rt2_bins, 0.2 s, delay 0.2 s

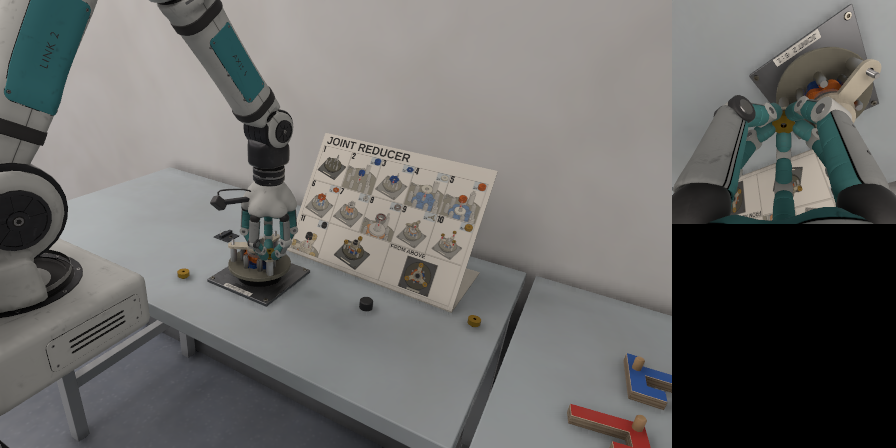R 492 -58 97, 0 0 -100, 100 6 0, 19, tips 0 -17 146, 16 -5 145, 11 13 146, -11 14 146, -17 -5 146. Base. Camera -175 -571 565, 79 43 -43, 50 -86 5

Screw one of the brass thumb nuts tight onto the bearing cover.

0 128 128 128 128 128 49 248 128 128 128 128 128 128 128 129 128 128 128 128 129 127 127 128 128 128
